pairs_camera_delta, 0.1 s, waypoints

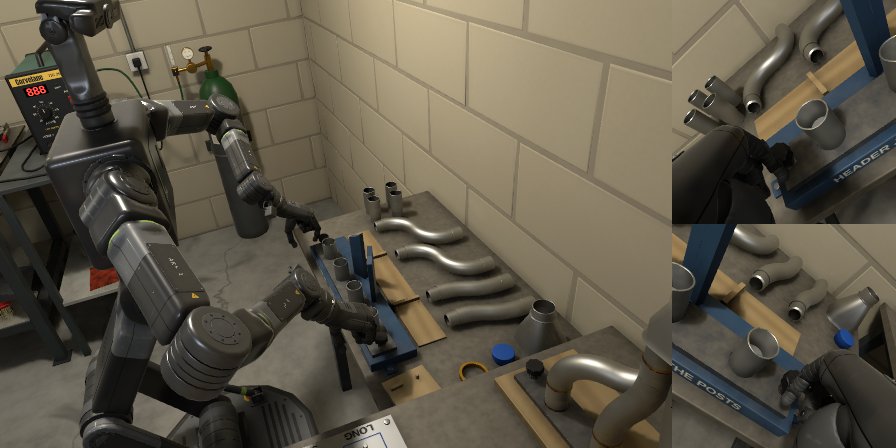R 46 256 1105, 14 83 54, 95 -27 18, 30, tips 15 14 124, 14 75 125, 6 43 74, -10 40 66, -21 39 60. L -87 47 1465, 14 83 54, -94 28 -19, 29, tips 15 -14 124, 16 -74 124, 7 -43 74, -10 -40 66, -22 -40 59. Base. Camera 876, -13 -83 -53

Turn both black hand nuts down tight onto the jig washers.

R: position x=+15 y=-10 z=+12 rotation rx=-0.2 ry=-0.3 rz=+0.0 grip=+2 thumb thumb_x=+0 thumb_y=+0 thumb_z=+0 index index_x=+0 index_y=+4 index_z=+0 middle middle_x=+0 middle_y=+0 middle_z=+0 ring ring_x=+0 ring_y=+0 ring_z=+0 little little_x=-1 little_y=+1 little_z=-1 | L: position x=+15 y=-10 z=+14 rotation rx=+0.0 ry=-0.3 rz=+0.0 grip=+2 thumb thumb_x=+0 thumb_y=+1 thumb_z=+0 index index_x=-1 index_y=-4 index_z=+1 middle middle_x=+0 middle_y=+0 middle_z=+0 ring ring_x=+0 ring_y=+0 ring_z=-1 little little_x=+0 little_y=+0 little_z=+0 | base forward=+0 left=+0 turn_left=+0.1
